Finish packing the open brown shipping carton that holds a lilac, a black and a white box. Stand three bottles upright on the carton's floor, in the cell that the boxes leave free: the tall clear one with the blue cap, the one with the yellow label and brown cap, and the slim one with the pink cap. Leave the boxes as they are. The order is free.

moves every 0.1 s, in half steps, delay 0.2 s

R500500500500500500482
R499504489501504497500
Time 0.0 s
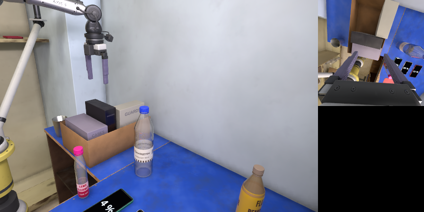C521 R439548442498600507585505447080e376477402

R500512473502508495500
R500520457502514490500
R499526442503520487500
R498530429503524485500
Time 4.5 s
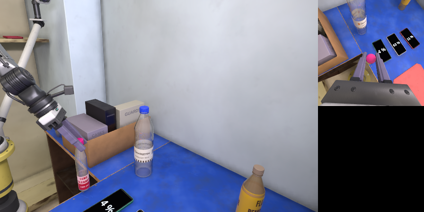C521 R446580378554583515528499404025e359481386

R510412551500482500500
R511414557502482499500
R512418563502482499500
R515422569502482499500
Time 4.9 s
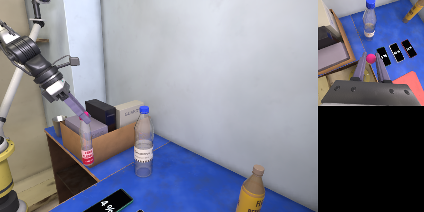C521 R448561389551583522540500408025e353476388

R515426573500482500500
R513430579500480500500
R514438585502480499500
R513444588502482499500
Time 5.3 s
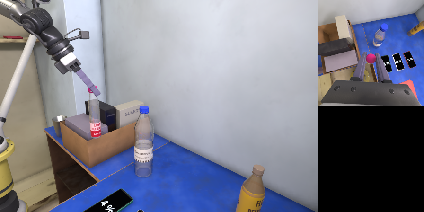C521 R452544405547584528552499415025e351474389

R511450591503482501500
R511456596503480501500
R510464598502480499500
R505472601502480499500
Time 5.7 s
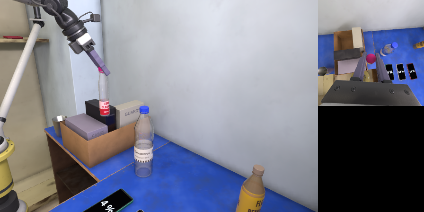C521 R454533426542584535564500423025e357473389

R499480604502480499500
R495492604500478500500
R487508601500478500500
R476524598502476499500
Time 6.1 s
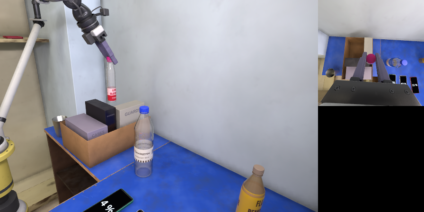C521 R455529449536584541575499434025e365474394

R465538590503476501500
R457552578503476501500
R449562567502478499500
R443568556500478500500
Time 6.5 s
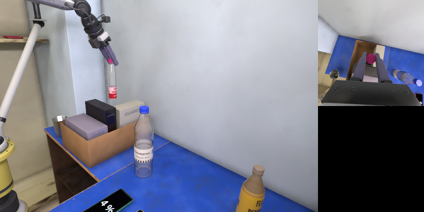C521 R447537469528583547586500449025e369476400

R447566545500480500500
R453560535500482500500
R461548525501486502500
R471536517501490502500
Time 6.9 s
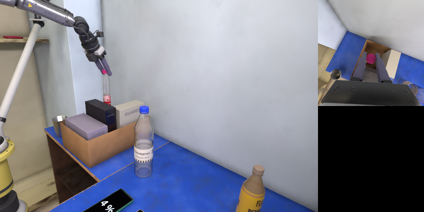C521 R436551479521583551593499462025e369477403

R483522511500494500500
hold
R498502501
hold
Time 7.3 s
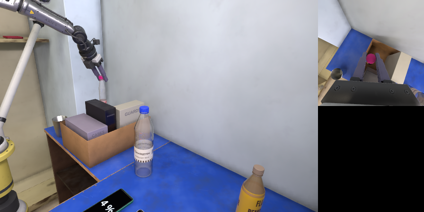C521 R432557482518583552594500467025e370478404

hold
hold
R500520500
R500544500
R500566500
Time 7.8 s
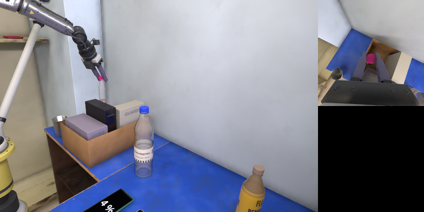C521 R432558482518583552594500467025e370478405

R500578500
R500584500
R499582498
R501570497
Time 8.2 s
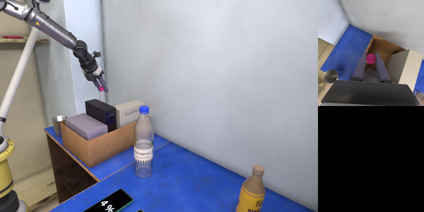C521 R432575482518583552594500467025e375482409

R502552499
R500536500
R500524500
R500514500
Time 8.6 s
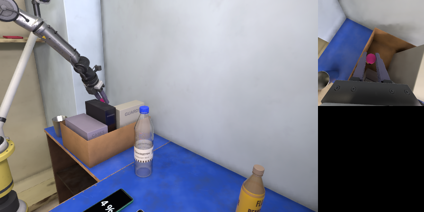C521 R432587482518583552594500467025e379487413

R500508500
hold
hold
R500500500
hold
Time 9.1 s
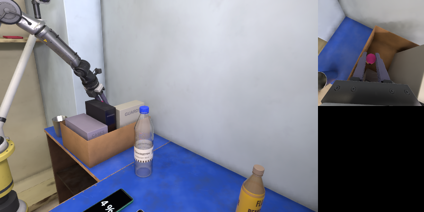C521 R432589482518583552594500467025e380488413

hold
hold
R500500500500500500537
hold
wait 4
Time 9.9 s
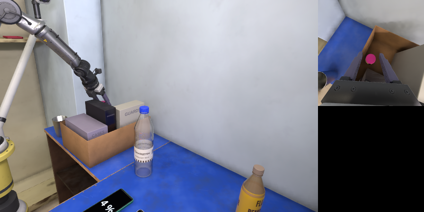C521 R432589482518583552594500467062e380488413

R499494498
R495476491502504499500
R496456479504508498500
R498440470506512499500
